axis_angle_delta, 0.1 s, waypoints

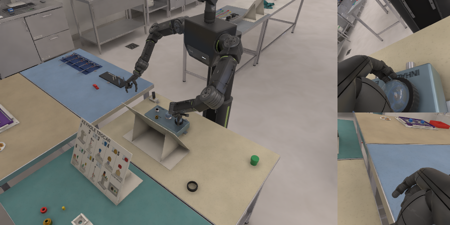R 439 -332 161, 22 41 -88, 88 -47 0, 32, tips 13 8 104, 13 70 105, 5 37 62, -8 34 55, -18 33 50. L 305 50 73, 1 1 -100, 74 67 1, 65, tips 13 0 105, 20 -78 105, 5 -78 105, -8 -33 52, -18 -33 48. Base. Camera 1054 987 1154, -44 -62 -64, -81 59 -2

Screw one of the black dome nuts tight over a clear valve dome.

right position: 0.0 -0.1 0.0; rotation: 0.13 -0.98 -0.14 0.2; thumb: 0.0 0.0 0.0; index: 0.0 0.1 0.0; middle: 0.0 0.0 0.0; ring: 0.0 0.0 0.0; little: 0.0 0.0 -0.1
left position: 0.0 0.1 -0.1; rotation: -0.02 0.00 1.00 37.3; gripper: 6.5; thumb: -0.1 -0.1 0.0; index: 0.0 0.0 -0.1; middle: 0.0 -0.1 0.0; ring: 0.0 0.1 0.1; little: 0.0 0.0 0.2
base: 0.0 0.0 0.0
